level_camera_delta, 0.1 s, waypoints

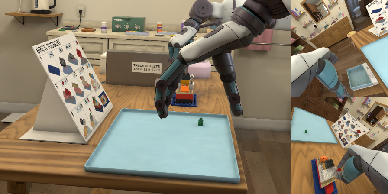R 146 317 1874, -1 100 -2, -78 -2 -63, 2, tips 21 42 153, 24 74 155, 9 55 79. L 112 224 896, 0 100 0, 100 0 7, 119, tips 22 14 152, 30 -130 154, 6 -130 154. Base. Camera 438, 1 23 97, 100 -4 0

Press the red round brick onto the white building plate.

R500509500500500501498t501507498i501493498m500499500 L499499500500501500500 B500500500
